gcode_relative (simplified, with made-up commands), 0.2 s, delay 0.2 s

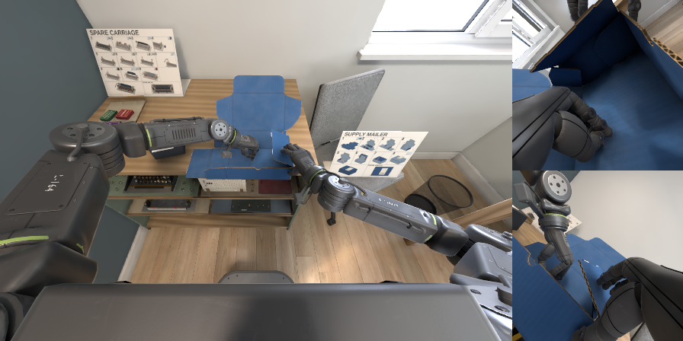R 483 -106 883, 54 28 -79, 74 29 61, 66, tips 13 2 105, 16 80 106, 4 82 105, -10 78 102, -23 80 90. L 565 15 814, 3 -9 -100, -30 95 -10, 0, tips 12 -39 99, 20 -38 104, 3 -39 104, -10 -42 102, -23 -44 92. Base. Head 0 54. Camera 124 -2 1339, 58 0 -81, 0 -100 0

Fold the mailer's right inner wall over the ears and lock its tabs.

T1 G91 G1 X0.5 Y0.3 Z-0.3 A0.0 B0.0 C0.0 S49.5
T1 M100 (thumb) 0.1 1.1 -0.1
T2 G91 G1 X4.8 Y7.4 Z20.8 A-0.6 B1.4 C1.6 S0.0
T2 M100 (thumb) 0.1 2.4 0.1
T2 M100 (index) 0.6 -3.1 1.1
T2 M100 (middle) 0.1 -2.7 0.1
T2 M100 (ring) 0.0 -2.4 0.0
T2 M100 (little) -1.4 -1.5 0.0
